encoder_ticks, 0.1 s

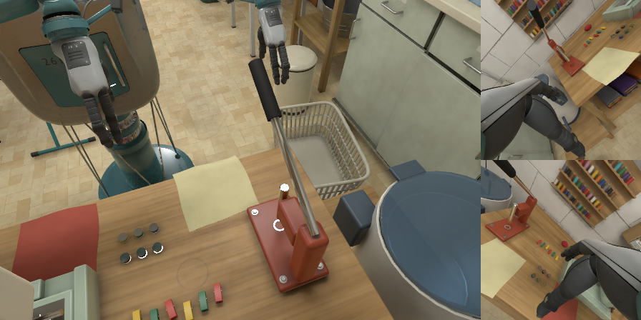R joints 116 -2 -84 98 -112 99 -83, 458 89 274, 0 0 -100, 100 0 0, 96, tips 15 -12 123, 21 106 124, 4 106 125. L joints -40 47 75 138 79 -82 6, 302 466 180, 0 0 -100, -100 0 0, 96, tips 15 12 123, 21 -106 124, 4 -106 125. Torso joints 230. Camera 920 192 646, -60 17 -78, 33 94 -4
3363,2030,1094,3168,777,3179,1103,96,15,-12,123,21,106,124,4,106,125,1593,2582,2902,3614,2947,1118,2112,96,15,12,123,21,-106,124,4,-106,125,230

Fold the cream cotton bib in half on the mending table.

3363,2030,1094,3168,777,3179,1103,96,15,-12,123,21,106,124,4,106,125,1593,2582,2902,3614,2947,1118,2112,96,15,12,123,21,-106,124,4,-106,125,230
